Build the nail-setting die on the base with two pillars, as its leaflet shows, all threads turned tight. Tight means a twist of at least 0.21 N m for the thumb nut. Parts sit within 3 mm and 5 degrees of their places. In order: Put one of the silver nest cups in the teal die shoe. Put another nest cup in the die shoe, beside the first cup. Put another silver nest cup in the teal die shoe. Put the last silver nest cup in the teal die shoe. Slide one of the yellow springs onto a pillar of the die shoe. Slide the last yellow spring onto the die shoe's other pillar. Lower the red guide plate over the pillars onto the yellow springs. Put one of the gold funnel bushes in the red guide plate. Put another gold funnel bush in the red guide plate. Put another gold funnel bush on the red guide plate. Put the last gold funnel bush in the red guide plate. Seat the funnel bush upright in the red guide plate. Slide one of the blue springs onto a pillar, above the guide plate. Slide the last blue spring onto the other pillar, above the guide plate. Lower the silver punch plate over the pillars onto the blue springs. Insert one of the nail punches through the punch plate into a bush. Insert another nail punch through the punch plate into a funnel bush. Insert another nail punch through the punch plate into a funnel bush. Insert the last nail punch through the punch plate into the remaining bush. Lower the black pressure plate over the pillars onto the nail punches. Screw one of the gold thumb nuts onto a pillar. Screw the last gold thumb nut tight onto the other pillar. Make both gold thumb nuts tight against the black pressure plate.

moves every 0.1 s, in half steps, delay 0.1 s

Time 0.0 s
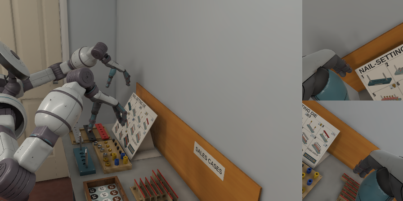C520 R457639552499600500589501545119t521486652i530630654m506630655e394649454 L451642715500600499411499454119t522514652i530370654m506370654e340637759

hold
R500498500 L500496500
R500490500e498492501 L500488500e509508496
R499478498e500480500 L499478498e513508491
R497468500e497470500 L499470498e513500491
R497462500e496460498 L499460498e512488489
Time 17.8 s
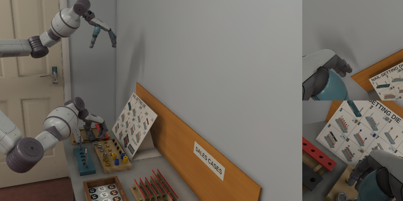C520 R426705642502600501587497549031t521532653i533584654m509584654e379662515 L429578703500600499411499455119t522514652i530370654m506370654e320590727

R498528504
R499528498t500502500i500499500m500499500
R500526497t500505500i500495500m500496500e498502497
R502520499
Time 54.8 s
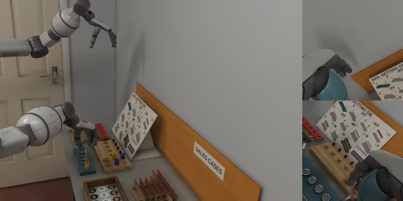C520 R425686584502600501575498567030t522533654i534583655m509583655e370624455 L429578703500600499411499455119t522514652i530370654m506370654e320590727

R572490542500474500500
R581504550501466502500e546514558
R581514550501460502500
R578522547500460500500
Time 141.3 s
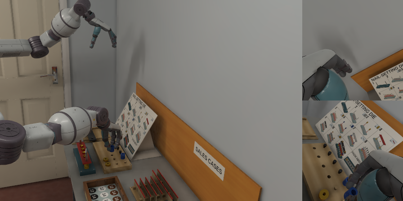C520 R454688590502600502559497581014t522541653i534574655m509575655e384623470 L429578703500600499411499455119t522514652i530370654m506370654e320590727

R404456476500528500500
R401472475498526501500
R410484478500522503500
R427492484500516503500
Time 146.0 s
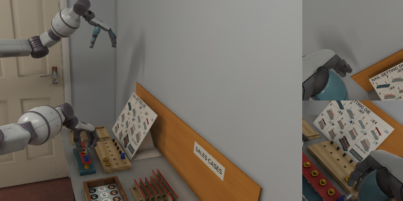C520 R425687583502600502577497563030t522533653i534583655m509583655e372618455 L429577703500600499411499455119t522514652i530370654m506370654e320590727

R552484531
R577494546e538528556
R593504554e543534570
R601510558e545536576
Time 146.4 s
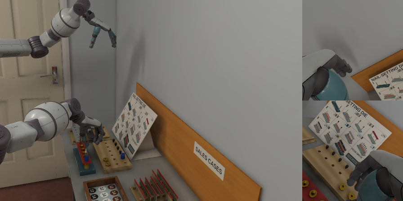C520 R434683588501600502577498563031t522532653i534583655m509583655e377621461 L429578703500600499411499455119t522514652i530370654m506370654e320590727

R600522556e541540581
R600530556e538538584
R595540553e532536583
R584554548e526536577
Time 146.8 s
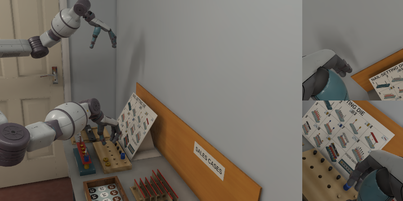C520 R454687600501600501577499563031t522532653i534583655m509583655e386629477 L429578703500600499411499455119t522514652i530370654m506370654e320590727

R564566538e518536566
R547562528
R528552515
R510540503
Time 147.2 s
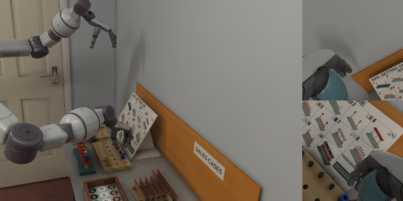C520 R468698608501600501577499563031t522532653i534583655m509583655e390635491 L429578703500600499411499455119t522514652i530370654m506370654e320590727

R502526499
hold
hold
hold
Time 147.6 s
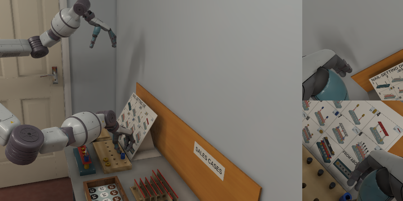C520 R470704608501600502577498563031t522532653i534583655m509583655e390637493 L429577703500600499411499455119t522514652i530370654m506370654e320590727

hold
hold
R499510498
R499520498
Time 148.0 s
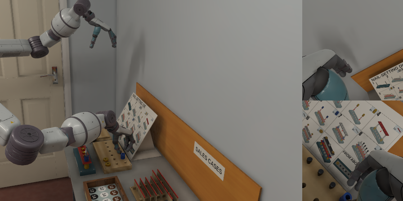C520 R470704608502600502577498563031t522532653i534583655m509583655e390637493 L429578703500600499411499455119t522514652i530370654m506370654e320590727

R497528500
R500528500t500502500i500499500m500498500
R501524502t500505500i500495500m500495500
R501518502m500495500
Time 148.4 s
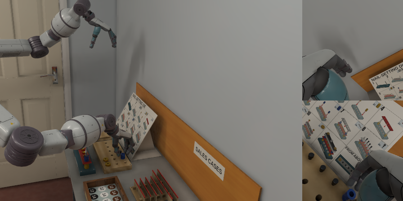C520 R469709608502600502577498563029t522533653i534583655m509582655e389639493 L429578703500600499411499455119t522514652i530370654m506370654e320590727

Rt500504500i500495500m500495500
Rt500504500i500495500m500495500
R500500500t500504500i500495500m500495500
Rt499499500i500495500m500499500
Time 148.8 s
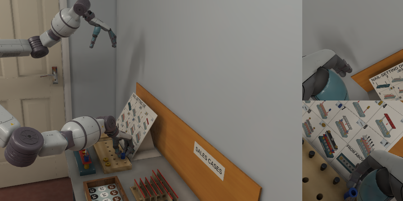C520 R469711608502600502577498563018t522538653i534576655m509576655e389640494 L429578703500600499411499455119t522514652i530370654m506370654e320590727

Rt499501500i500499500m500498499
Rt500510498i499497499m500495498
Rt502518495i499495498m500492497
Rt502520494i499492497m499491496
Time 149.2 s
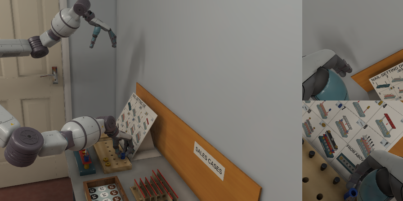C520 R469711608502600502577498563016t521539654i534574655m509575655e389640494 L429578703500600499411499455119t522514652i530370654m506370654e320590727

Rt502520494i499491497m499489496
R500496500t501518494i498491497
R500486500t501515495i498493498m500490496
R500472500t501514496i498494498m500491496
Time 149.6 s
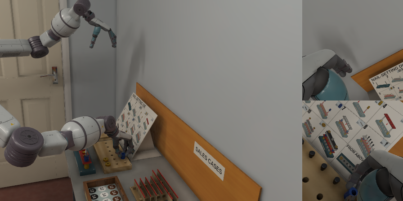C520 R469711608502600502577498563013t522540653i534573654m509575655e389640494 L429578703500600499411499455119t522514652i530370654m506370654e320590727

R500460500
R490444503
R476428508498500501500e509472486
R453420514e509472481
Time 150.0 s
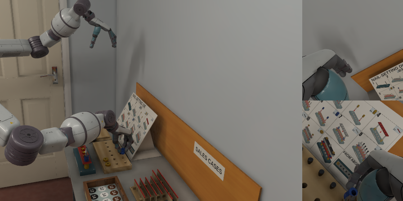C520 R468702609502600502577497563014t522540653i534573654m509575655e389638492 L429578703500600499411499455119t522514652i530370654m506370654e320590727

R432426522t500516495i499493498e504478482
R411440527t501518495i499492498m499490496
R403450530t501520493i498491497m499489495
R399460531t501521493m499488495
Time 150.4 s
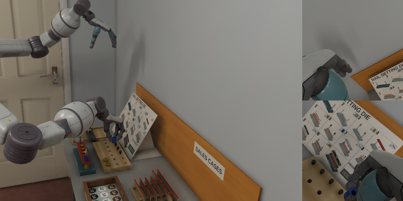C520 R454687613502600501578498563013t522540653i534573655m509575655e390634489 L429578703500600499411499455119t522514652i530370654m506370654e320590727

R395470532
R394474534
R391480534
R391486534e498518518
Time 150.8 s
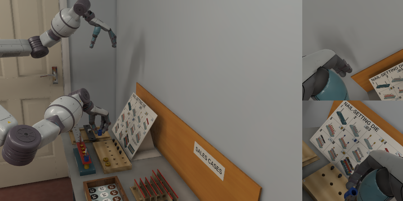C520 R434681620502600501578498563013t523541653i534573655m508574655e389636489 L429578703500600499411499455119t522514652i530370654m506370654e320590727

R396492533e498520521
R408496529e498522524
R424500525e495524523
R444504518e496520518
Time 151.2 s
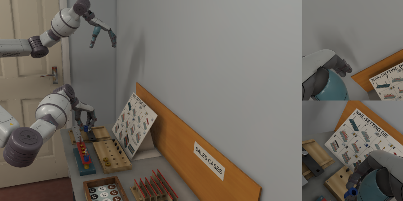C520 R414679626502600501578498563013t523541653i534573655m508574655e388640493 L429577703500600499411499455119t522514652i530370654m506370654e320589727

R464506511t500517495i499492497m500490496e497514512
R481508504t499515495i499493497m500491496e498508504
Rt499514496i499493498
hold
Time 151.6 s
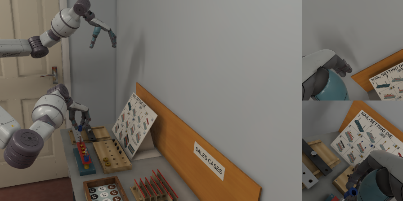C520 R407681628501600501578498563013t522540653i534573654m508575655e387643496 L429578703500600499411499455119t522514652i530370654m506370654e320590727

hold
hold
R500510503
R499518506502500499500
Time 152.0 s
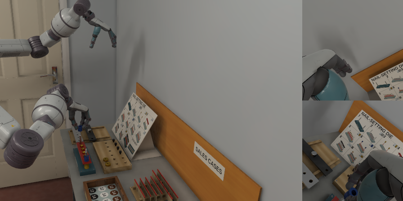C520 R407681628501600501577498563013t522540653i534573654m508574655e387643496 L429578703500600499411499455119t522514652i530370654m506370654e320590727

R498526504
R501530502
R500546500
R500562500
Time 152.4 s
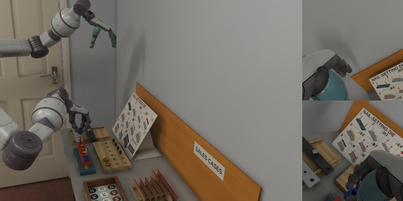C520 R407686629502600502577498563013t522540653i534573654m508574655e386645496 L429578703500600499411499455119t522514652i530370654m506370654e320590727

R499568498e484518494
R500560500
R501544502
R500530500
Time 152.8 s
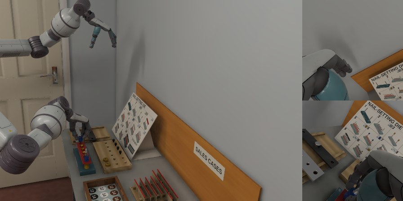C520 R407699628502600501577498563013t522539653i534572654m508574655e383649495 L429578703500600499411499455119t522514652i530370654m506370654e320590727

hold
Rt500517495
Rt500516495i498495498m500492497
R500500500
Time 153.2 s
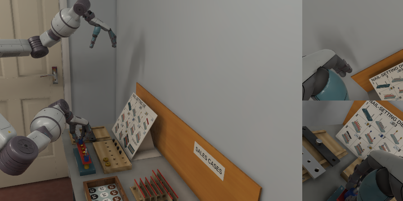C520 R407701628502600502577498563013t522539653i534572654m508574655e382650495 L429578703500600499411499455119t522514652i530370654m506370654e320590727

hold
Rt500508498i500497499m500496498
Rt500499500i500499500m500499500
Ri501500500m500500499
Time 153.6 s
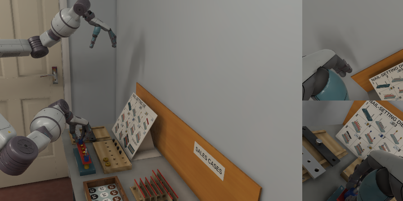C520 R407701628502600502577497563014t522539653i534573654m508575655e381650495 L429578703500600499411499455119t522514652i530370654m506370654e320590727

Rt500499500i500501500m500501500
hold
Rt500499500i500501500m500501500
Rt500495500i500505500m500505500
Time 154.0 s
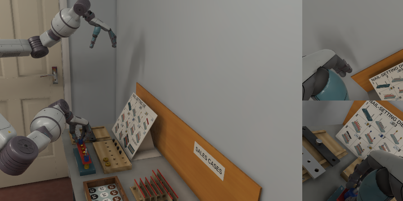C520 R407701628502600502577497563018t522537653i534574655m508576655e381650495 L429578703500600499411499455119t522514652i530370654m506370654e320590727

Rt500493500i500510500m500508500
Rt500496500i499508500
Rt500499500i500504500m501502500
Rt500502500
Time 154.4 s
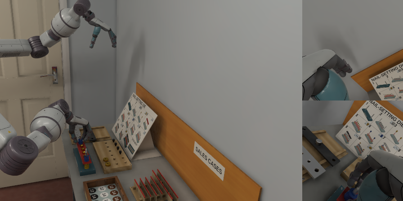C520 R407701628502600502577497563031t521532653i534583655m508584655e381650495 L429578703500600499411499455119t522514652i530370654m506370654e320590727

hold
Rt500501500
hold
R500492500
R500482500
R501462502
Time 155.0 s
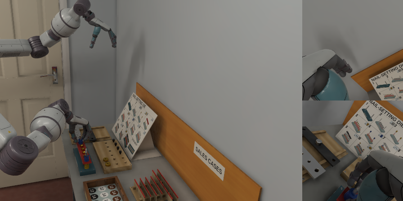C520 R407700628502600502577497563029t522533653i534583655m509583655e382650495 L429578703500600499411499455119t522514652i530370654m506370654e320590727

R500442500
R500432500
R500438500e521476505
R497456507t500497500i500503500m500503500e519484513
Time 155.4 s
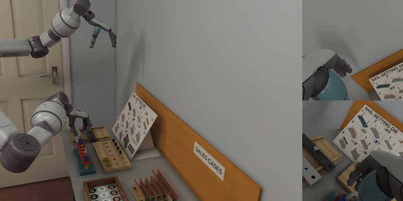C520 R407689628502600502578497563029t522533653i534583655m509583655e384647495 L429577703500600499411499455119t522514652i530370654m506370654e320590727

R492472520500502500500t500493500i500506500m500507500e513496525
R484488543500504500500t500490500i500509500m500510500
R476498569500508500500t500491500i500509500m500509500
R467510588498512501500
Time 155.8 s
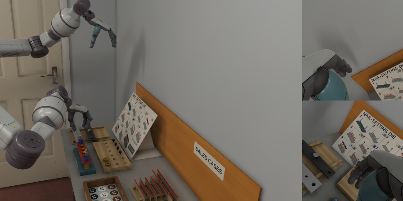C520 R405684634502600502579497562045t521525654i534591655m509591655e387646500 L429577703500600499411500455119t522514652i530370654m506370654e320589727

R464516600498516501500e500544620
R465522602499516498500e494540622
R464530600499516498500t500499500e485540619
R464538597500518500500e474540615
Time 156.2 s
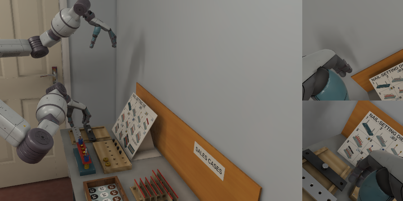C520 R398688653502600501585498553053t521522653i534595655m509595655e387655522 L429578703500600499411499455119t522514652i530370654m506370654e320589727

R465542595502518499500e469536611
R467550588500516497500e465532599
R470562578500514497500e463532586
R477564561502512499500e465526565
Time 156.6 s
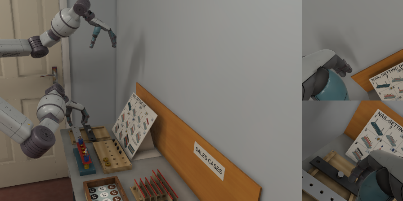C520 R391697672502600500590498543053t521521653i534595655m509595655e381662545 L429578703500600499411499455119t522514652i530370654m506370654e320589727

R485560541502510499500e470522541
R494548522502506499500e480516520
R496536508
R498522501
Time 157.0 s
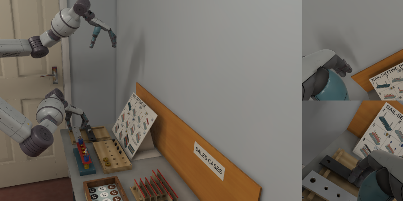C520 R389708680502600500593498537053t521521653i534595655m509595655e376667555 L429578703500600499411499455119t522514652i530370654m506370654e320590727

hold
hold
hold
R499512498500502500500
R499522498
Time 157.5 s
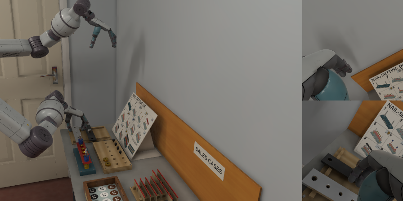C520 R388710680502600501593498537053t521521653i534595655m509595655e375668554 L429578703500600499411499455119t522514652i530370654m506370654e320590727

R499534498
R500534500t500503500i500498500m500497500
R500530500t500506500i500495500m500494500
R500522500
